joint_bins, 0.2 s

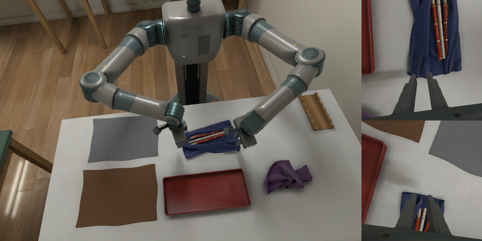R joints 102 34 -102 105 -82 82 -33, 592 -149 948, 0 0 -100, -98 -21 0, 24. L joints 103 26 -108 87 113 -85 -23, 615 131 947, -21 0 -98, -96 -18 21, 24. Torso joints 664. Base. Camera 1057 -133 1934, -51 1 -86, 11 99 -6

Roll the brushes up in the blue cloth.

127 127 128 128 127 127 129 48 128 127 127 129 124 130 128 48 128 128 128 128
